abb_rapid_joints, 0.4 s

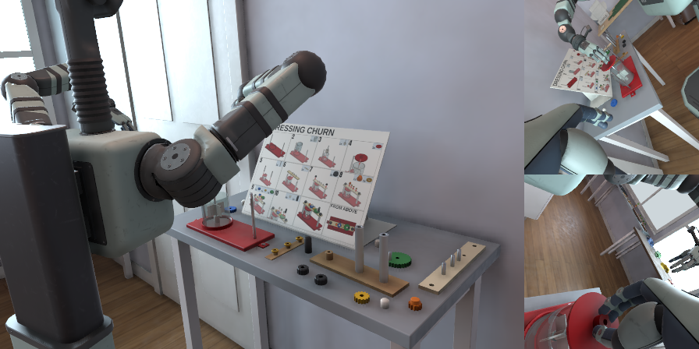R joints 129 32 62 113 25 -36 -93, 392 -5 164, 3 7 -100, -26 96 5, 12, tips 12 27 104, 20 50 105, 5 53 105, -8 36 47. L joints 157 55 27 81 75 -67 -149, 419 380 229, -1 -1 -100, -17 98 -1, 81, tips 12 11 103, 20 -90 104, 5 -89 105, -8 -34 55. Torso joints 680. Base. Camera -477 -715 469, 81 51 -27, 52 -85 -7
T_ROB_R: MoveAbsJ [128.8,31.7,62.0,112.7,25.1,-36.1,-93.2], vmax, fine, tool0;
T_ROB_R: g_MoveTo 11.5;
T_ROB_R: Set_thumb [12.4,27.4,103.8];
T_ROB_R: Set_index [20.3,50.3,104.9];
T_ROB_R: Set_middle [5.0,52.8,105.0];
T_ROB_R: Set_ring [-8.4,35.9,46.7];
T_ROB_L: MoveAbsJ [157.4,55.1,26.9,80.5,74.6,-66.7,-149.1], vmax, fine, tool0;
T_ROB_L: g_MoveTo 80.6;
T_ROB_L: Set_thumb [12.3,10.5,103.2];
T_ROB_L: Set_index [20.3,-89.6,104.1];
T_ROB_L: Set_middle [5.0,-89.4,105.3];
T_ROB_L: Set_ring [-8.3,-33.7,55.3];
Set_torso [680.4];
Set_base [0.0,0.0,0.0];

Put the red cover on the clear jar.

T_ROB_R: MoveAbsJ [128.0,31.4,61.4,113.0,24.8,-35.1,-93.7], vmax, fine, tool0;
T_ROB_R: g_MoveTo 0.0;
T_ROB_R: Set_thumb [13.0,40.2,99.3];
T_ROB_R: Set_index [19.1,44.4,102.9];
T_ROB_R: Set_middle [4.8,45.8,102.1];
T_ROB_R: Set_ring [-8.4,35.9,46.6];
T_ROB_L: Set_thumb [12.8,10.4,103.4];
T_ROB_L: Set_index [20.2,-90.4,104.4];
T_ROB_L: Set_middle [4.9,-89.6,105.3];
T_ROB_L: Set_ring [-8.2,-33.6,55.1];
Set_base [-0.1,-0.1,0.0];
